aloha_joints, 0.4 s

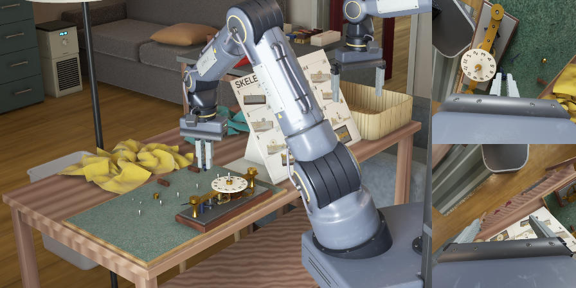R joints -34 26 -5 87 -16 77 35, 443 -42 1048, 0 0 -100, 0 100 0, 110. L joints -3 22 -23 98 -14 55 -50, 451 366 917, 1 0 -100, 63 78 1, 11. Torso joints 472. Base. Camera -1151 777 1632, 89 -25 -37, -28 -96 -4
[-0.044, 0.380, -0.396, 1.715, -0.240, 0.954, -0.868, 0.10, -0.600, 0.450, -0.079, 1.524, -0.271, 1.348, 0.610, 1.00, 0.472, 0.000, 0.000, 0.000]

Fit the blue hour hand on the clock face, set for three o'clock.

[-0.049, 0.245, -0.266, 1.870, -0.344, 0.978, -1.313, 0.00, -0.600, 0.450, -0.079, 1.523, -0.271, 1.347, 0.609, 1.00, 0.472, 0.000, 0.000, 0.000]
